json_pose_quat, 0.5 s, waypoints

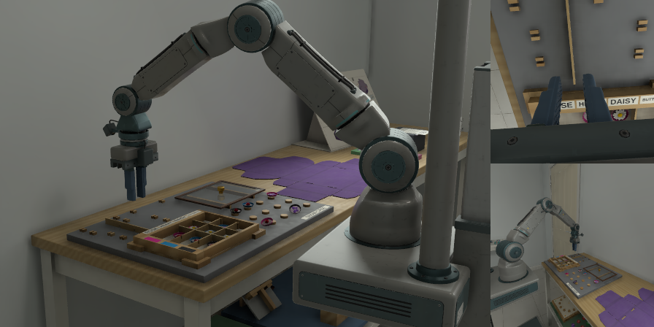R 633 93 915, 0 0 -100, -11 -99 0, 22. Base. Camera -314 1274 1374, 47 -85 -25, -87 -48 0
{"arm": {"position": [0.633, 0.093, 0.915], "rotation": [0.001, 0.999, -0.053, -0.001], "gripper": 0.022}, "base": [0.000, 0.000, 0.000]}

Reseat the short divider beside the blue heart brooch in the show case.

{"arm": {"position": [0.668, 0.089, 0.851]}}
